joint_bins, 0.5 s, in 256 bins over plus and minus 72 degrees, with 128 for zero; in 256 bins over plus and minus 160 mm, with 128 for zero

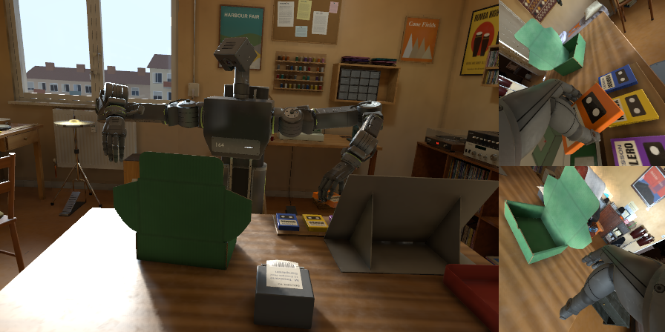R joints 79 78 -62 117 87 -71 14, 482 -292 245, 0 -1 -100, 90 43 0, 81, tips 13 -11 103, 17 88 105, 3 90 105, -11 91 102, -23 88 86. L joints 51 106 -63 123 122 -50 -53, 355 370 136, -1 1 -100, -53 85 2, 65, tips 13 -1 105, 17 -79 106, 3 -79 105, -10 -79 102, -24 -76 91. Torso joints 656. Base. Camera 1438 226 494, -96 -12 -25, -14 99 6

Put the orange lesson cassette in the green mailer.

128 128 128 128 128 128 128 255 128 128 128 128 128 128 128 128 128 128 128 128 128 128 128 127 89 145 140 63 113 221 159 128 128 128 128 128 128 128 128 128 128 128 128 128 128 128 128 128 128 128
